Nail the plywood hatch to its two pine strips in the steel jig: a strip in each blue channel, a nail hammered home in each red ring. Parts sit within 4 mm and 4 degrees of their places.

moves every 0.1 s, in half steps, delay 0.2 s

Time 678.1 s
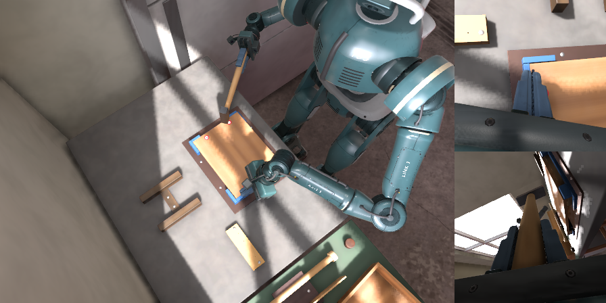C567 R496768447470502405518598497029e584743510 L497778337447584489472496596001e591737307

R500486507e509510483 L489498608498526513500
R501490506494502501500e509510483 L489498608498526513500
R500498504e506510487 L489498605499526510500
R501504502494500501500e502508492 L489500605499526510500
R502504499e499508491 L489500605497526511500
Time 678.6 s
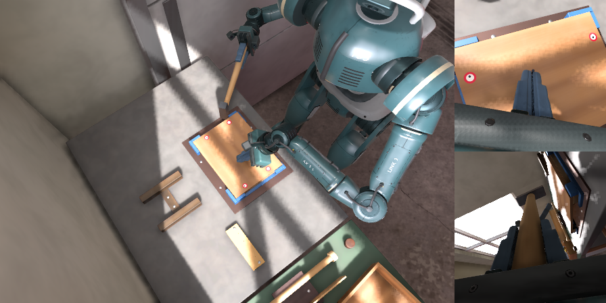C567 R496765449469502405518598496029e586744507 L494778367437577501497497600001e582743316

R502504499e500506493 L489500605497524511500
R502504499494500501500e500506493 L486504600499522510500
R500502500e500508493 L484510588498520508500
R502502499e500508493 L479524556499514505500
R502504499e500506493 L477534525
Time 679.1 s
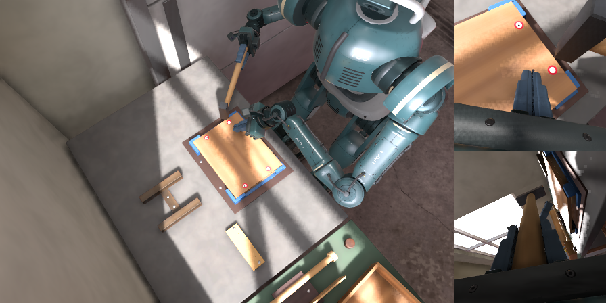C567 R497766449470501405519598495029e585745506 L491778395431571514519500598001e572747328

R502504499e500506493 L483530507
R500504500e500506493 L492520502
Re501506495 L498510501
hold
hold
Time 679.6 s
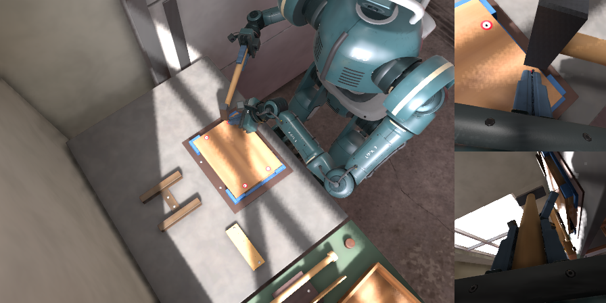C567 R497768449470501405519598495029e585745506 L487785401430570517524500597001e571749332

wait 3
R499496498
hold
hold
R500496500
hold
R502496499494500501500
R504494500490500503500
R507488500487500505500
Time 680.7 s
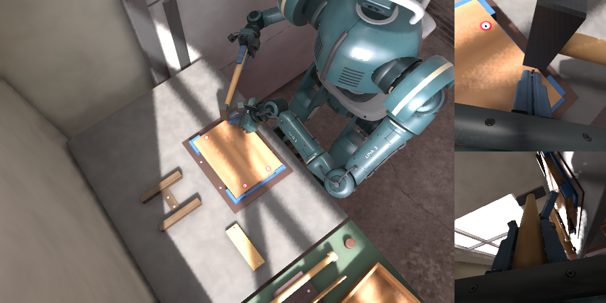C567 R497768449470501405518598495029e585745506 L487785401430570517524500597001e571749332

R505462501481500507500
R501448502481500504500e513512474
R500508500506500499500e509512479
R499578498530500492500e499504498
R498564501518500494500e496504500
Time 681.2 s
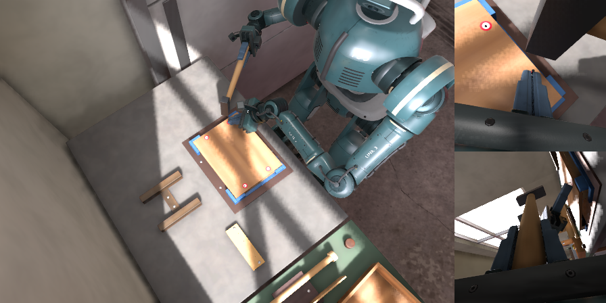C567 R498761449470492405516598487029e587747502 L487785401430570517524500597001e571749332

R500514500494500501500e498510489
R498500501500500500500e502500499
Re503498501
hold
hold
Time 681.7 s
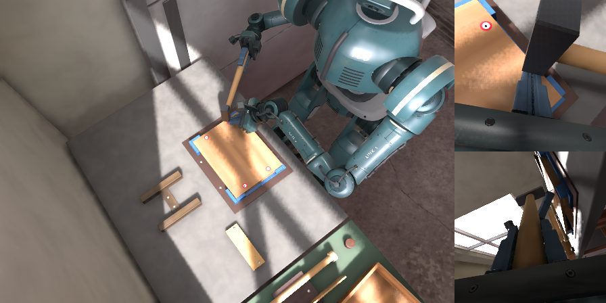C567 R498771449470501405518598495029e586748501 L487785401430570517524500597001e571749332

R500486500495500503500
R500466500489500504500
R499434498478500506500
R502430499476500507500
R502508499506500499500
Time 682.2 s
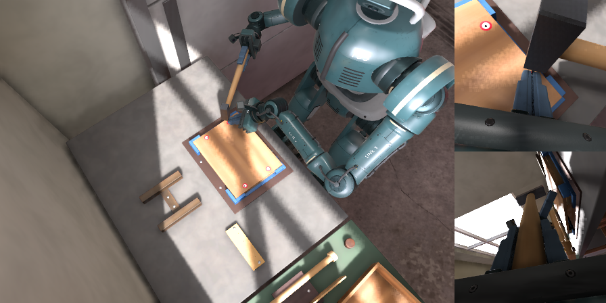C567 R498766449469498405517598492029e587748501 L487785401430570517524500597001e571749332

R500588500534500492500
R498558501514500496500
R500482500480500505500
R499430498476500507500
R500418500473500509500
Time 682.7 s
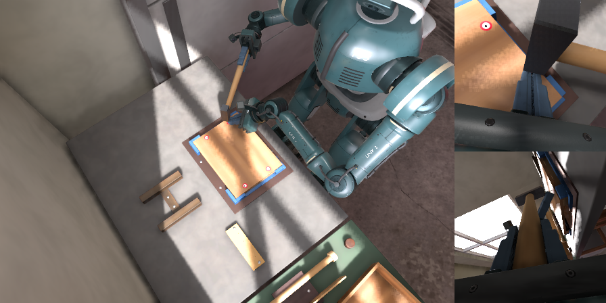C567 R498770449469501405518598496029e587748501 L487784401430570517524500597001e571749332

R500508500506500499500
R500600500538500490500
R501580502524500493500
R501516502492498502500
R500500500494498501500
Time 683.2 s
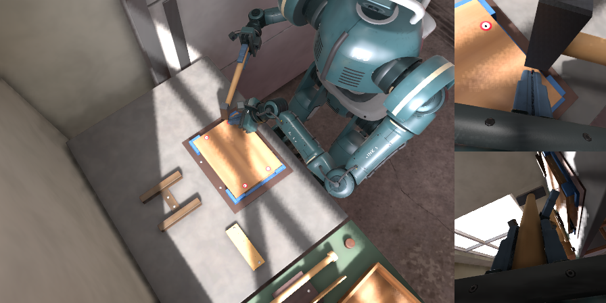C567 R498771449469506405519598501032e587747501 L487785401430570517524500597001e571749332

hold
R500500500
hold
R500500500
R500488500500500500500
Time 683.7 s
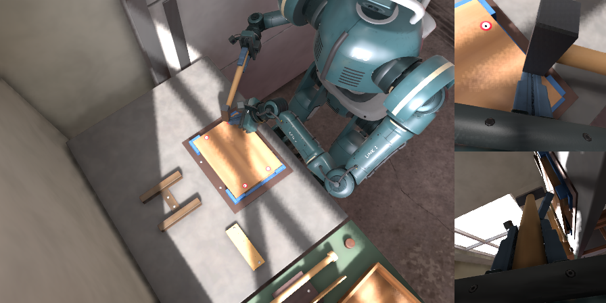C567 R498771449469501405518598496029e586749501 L487785401430570517524500597001e571749332

R502476499497500502500 L501506497499500498513
R502478499
hold
hold
R500496500492500502500 L504502500
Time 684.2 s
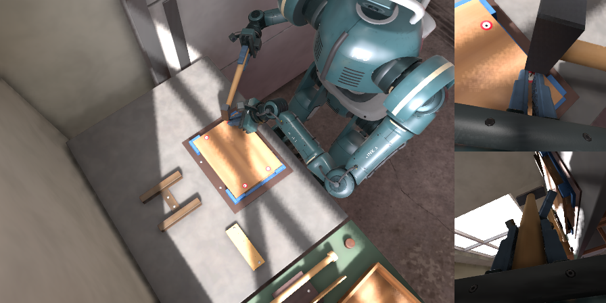C567 R498768449470503405518598497029e587747501 L487785401430570516524501597014e571749332

R503496498490500503500 L526494492
R510488497486502504500 L550486478500500496500
R505454497478502506500 L560472456497500490500
R497436499476502507500 L557466435496498486504
R500510500506498499500e498490517 L548470419497490483500
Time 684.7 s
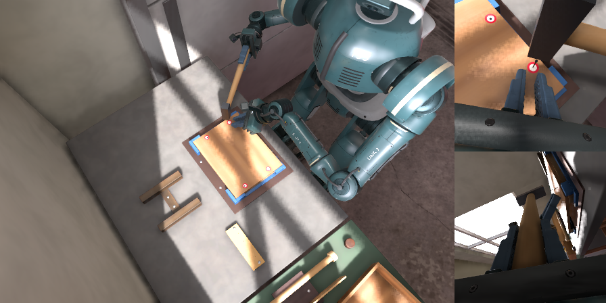C567 R499766448469497405516598491029e589748499 L494783397432572516524500597014e575747325

R510592497536496491500e493482532 L540478410498484485504
R507560500516498495500e496498509 L533484405500478488500
R498476501478502506500e502516480 L528488401501476490504
R490420503472504507500e507506484 L525492400501474490500
R492408502468502509500e506504487 L526490402501474490504
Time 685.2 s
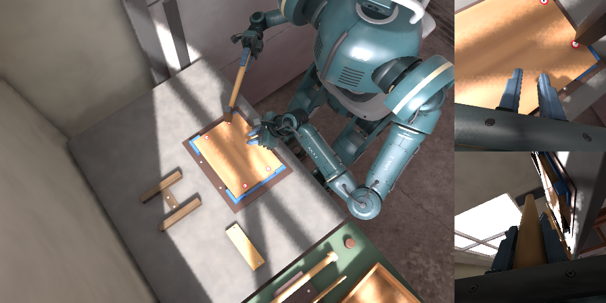C567 R499770448469501405517598496029e588747501 L505776374440580507511499599025e587740311

R502512499509498499500e499494510 L529490402501474490500
R511616496547494489500e493486527 L529490402501474490504
R511596498530496492500e494498510 L527490403501474490500
R503524501492500502500e500514484 L527490403499474491504
R498504504493502500500e503508489 L526492404498474489500
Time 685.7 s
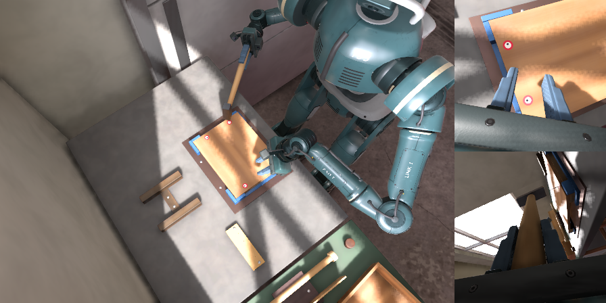C567 R500771448470507405518598502033e588746502 L512774347447585495487498599034e601732302

L524492410501476490500
L520492426500480493500
L515494445500486496500
R501504502504500500500 L508498470500492496500
L502500492499498498503
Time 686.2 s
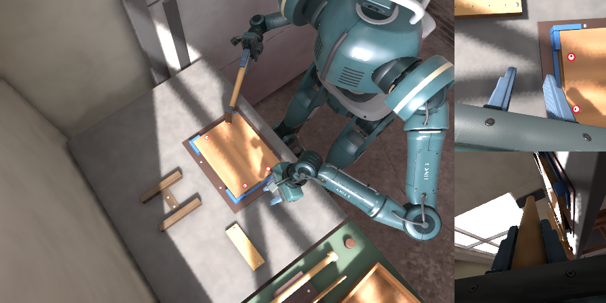C567 R500772448470500405517598495029e588748500 L519771324456589485466499594038e610726297

hold
hold
hold
hold
R497482502496504498500
R495456503487506498500
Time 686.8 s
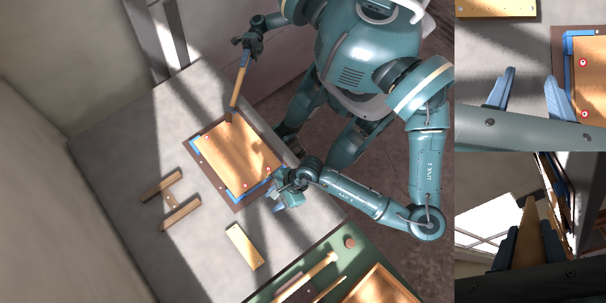C567 R500772448470500405516599495029e588748500 L519771322458589483464500593041e610725297

R492416502474506503500
R492410502469504506500
R502510499508498498500
R513612495544492488500
R509572499520496495500
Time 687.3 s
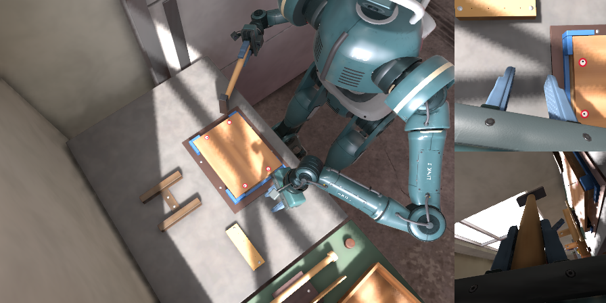C567 R498758449466490407516597483029e590746500 L519771322458589484464500593041e610725297

R497472502474504508500
R487410505464506509500
R486390504467504510500e507510480
R502510499514496496500e503500498
R519638493558490485500e496490521
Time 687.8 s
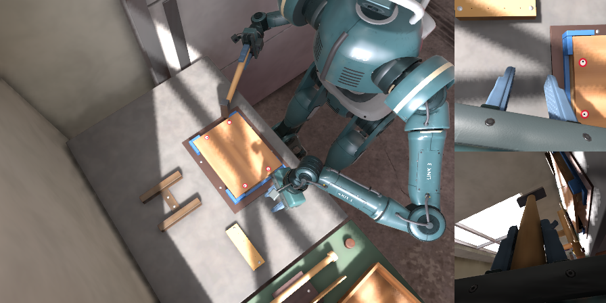C567 R498759449466488407515597482029e590748497 L519771322458589484464500593041e610725297

R515620498538494490500e497496511
R504530502490502503500e501514481
R498500504488504503500e504510484
hold
hold
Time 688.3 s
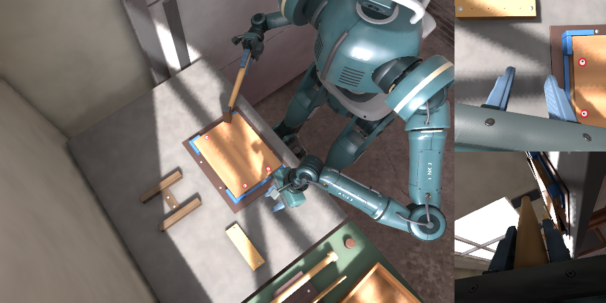C567 R500773448467501406519598494029e589749496 L519771322458589483464500593041e610725297

hold
R498480501497500502500
R495450503487502505500
R488402503469504511500
R488398503467504510500
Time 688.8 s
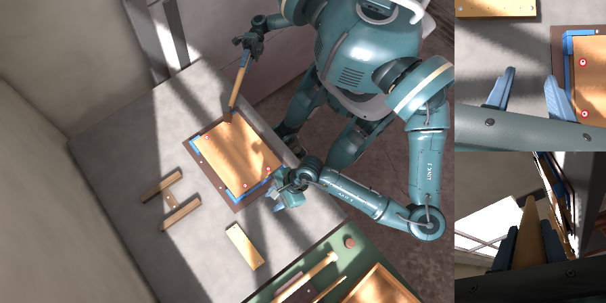C567 R499770448467501406519598494029e590749497 L519771322458589484464500593041e610725297

R503516498512496497500
R520636495556490486500
R513590499527494494500
R497474502472504507500
R485406506459508510500
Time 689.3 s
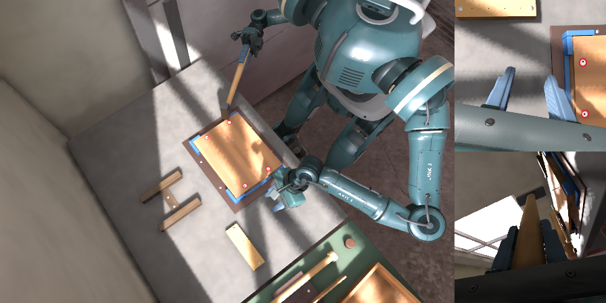C567 R500772448469509405520598503033e589748498 L519771322458589483464500593041e610725297

R484390505467504510500
R503516498517496497500
R520638495558492485500
R513590499527496491500
R498474504472502507500
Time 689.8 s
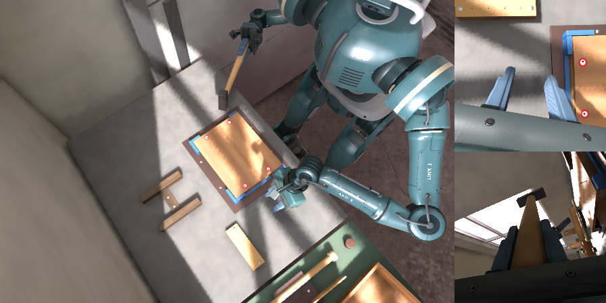C567 R499766448467502405518598496029e590747499 L519771322458589484464500593041e610725297

R485408506459506510500
R484392505467506510500
R503516498517498497500e501482525
R522640494558490485500e495472547
R516614500536494491500e495492519
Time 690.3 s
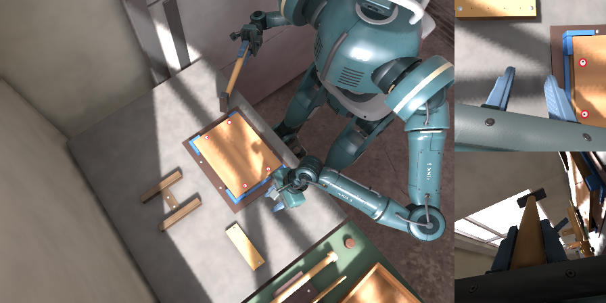C567 R497757449466487407514597481029e590748497 L519771322458589484464500593041e610725297

R504528502490502503500e501514481
R497502502489504502500e504508486
R499506503
hold
hold
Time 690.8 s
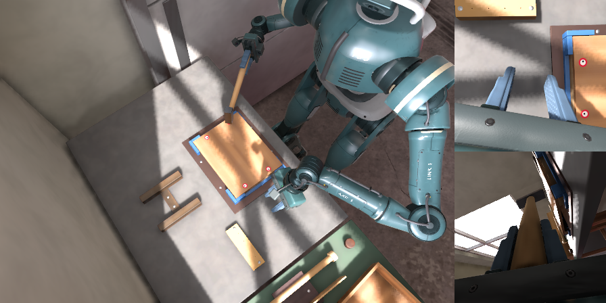C567 R500774448467500405518598494029e589749497 L519771321458589484464500593041e610725297

R498480504496502500500
R494450506485506502500
R489402504472508507500
R488396503468504509500
R502516496512496497500
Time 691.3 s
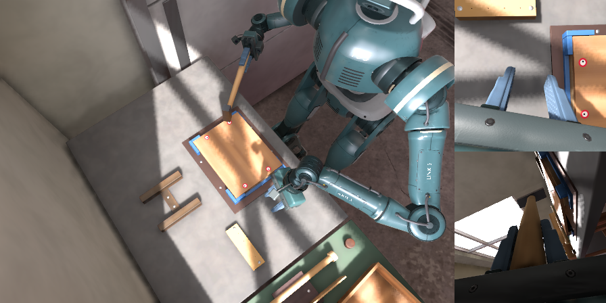C567 R499767449465496407517598489029e591748496 L519771322458589484464500593041e610725297

R520636495554490485500
R516590500526494492500
R497474502472504507500
R482408506459508510500
R484392505467506510500
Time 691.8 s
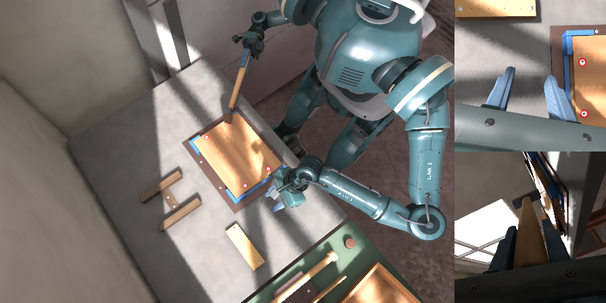C567 R500772449467503406519598496029e590748497 L519771322458589483464500593041e610725297

R504516500517496497500
R522640494560490484500
R517614497536494491500
R505526501490502503500
R498500504488504503500
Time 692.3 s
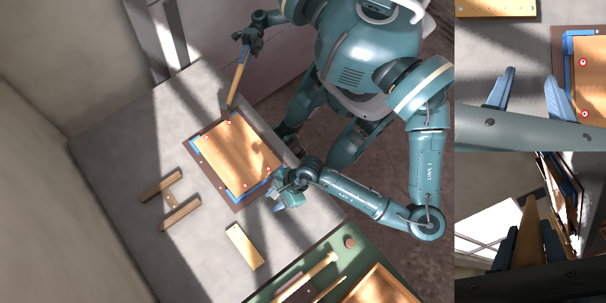C567 R500774448468511406521598504035e590747498 L519771322458589483464500593041e610725297

R499504503
hold
hold
R497478502496500500500
R493448504484502505500
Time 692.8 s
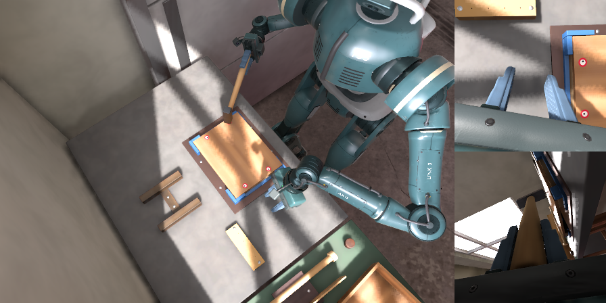C567 R500774448466501406518598495029e590749496 L519771322458589484464500593041e610725297

R486396504467504510500
R486386504465504511500
R503514498514496496500e500486523
R524648493560490484500
R518600499530494492500
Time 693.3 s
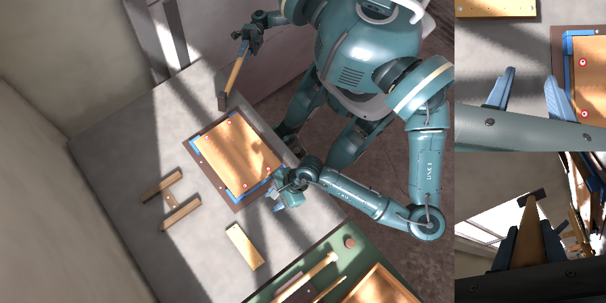C567 R497756449464487408514597481029e591748497 L519771322458589484464500593041e610725297

R498472504470504508500
R482398508456508512500
R481382504465506511500
R503516498516496495500
R524652493562490483500
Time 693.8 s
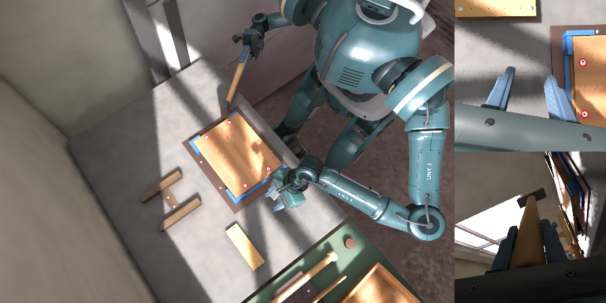C567 R498759449464487408514597481029e591749495 L519771322458589484464500593041e610725297

R520626498538494490500
R505528501490502503500
R498498504488504503500
hold
hold
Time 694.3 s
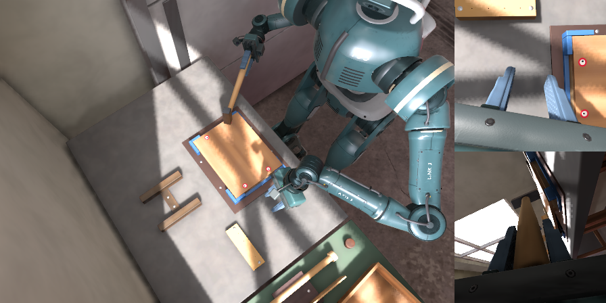C567 R500774448466502406518598495029e590749496 L519771322458589484464500593041e610725297

hold
R498478504497500502500
R493446504485500506500
R486394504468504512500
R484386505465504511500e504502495
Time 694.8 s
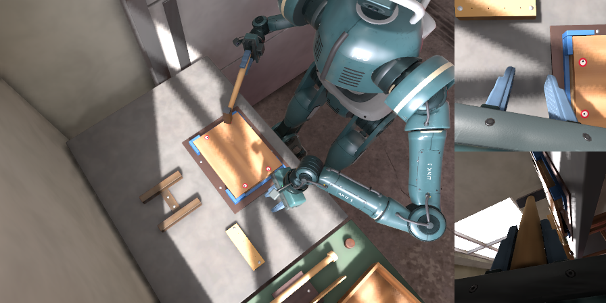C567 R499772449466501406518598495029e590749497 L519771322458589484464500593041e610725297

R503516498514496496500e498486524
R524650493560490484500
R518600499528494493500
R498472504470504508500
R481398507458508511500
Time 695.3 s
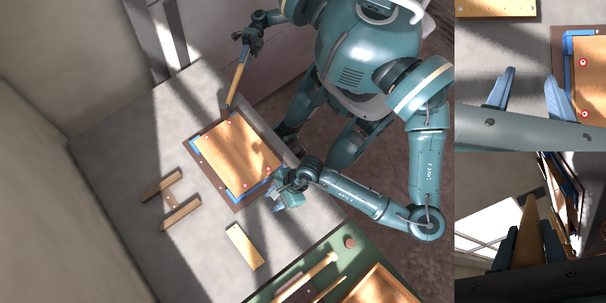C567 R500774448468510406519598504034e589747499 L519771322458589483464500593041e610725297

R481382504464506509500
R505516497516496495500
R525652495563490485500
R521624500539494491500
R505530501490502503500
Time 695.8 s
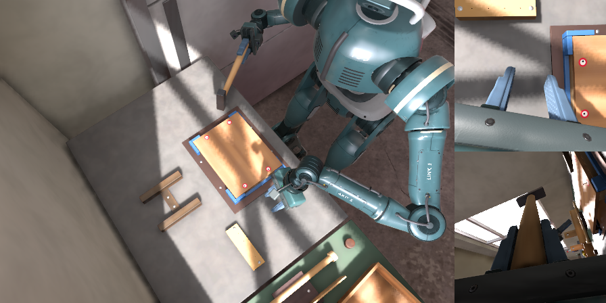C567 R499768449466503406518598496029e590746500 L519771322458589484464500593041e610725297

R497500502489504502500
R498504504
R499506503506500499500
hold
hold
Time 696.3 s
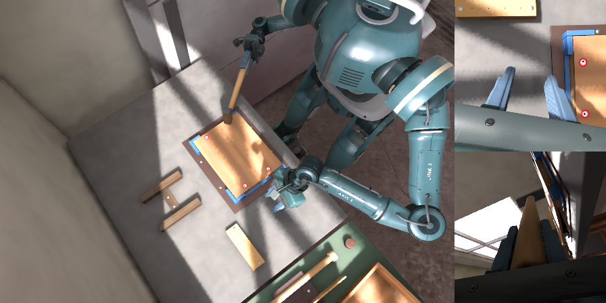C567 R500775449466501406517598495029e589749496 L519771322458589484464500593041e610725297

R498478504497500499500
R494446506486502504500
R487394505468504509500e504496500
R484388505465504511500e502500496
R503516498512496497500e497490518
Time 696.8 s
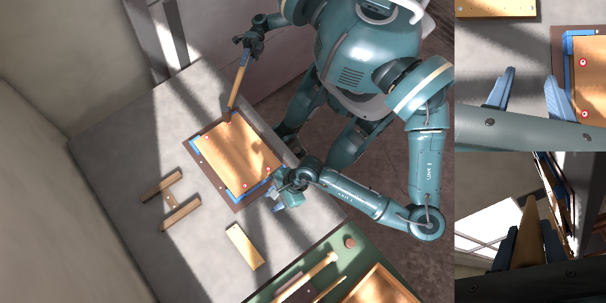C567 R499767449465496406516598490029e590748497 L519771322458589484464500593041e610725297

R522648494558490485500e491482536
R515600498528494493500e494498510
R498472501470502508500e502520471
R483398507458508511500e509514472
R482380506464506509500e506504487
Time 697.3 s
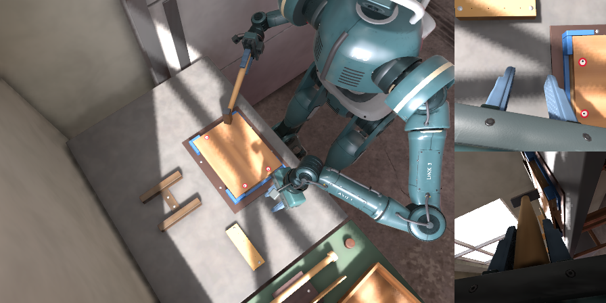C567 R500773449467503406517599497029e589748498 L519771322458589483464500593041e610725297

R503516498516496495500e501488518
R524652493563490485500e492480537
R518626499539494491500e493496516
R504528502490502503500e498516480
R498500504489504502500e503510485
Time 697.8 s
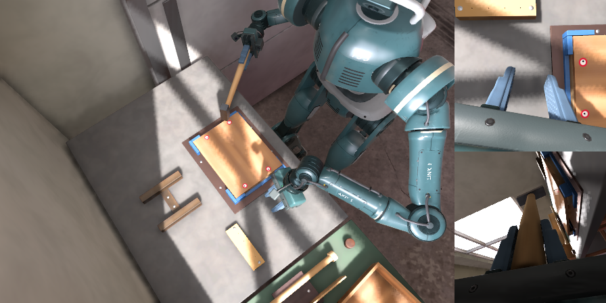C567 R500775448468510406519598505035e589747501 L519771322458589483464500593041e610725297

hold
R499506503506500499500
hold
R501500502504500500500
R498480504496500500500
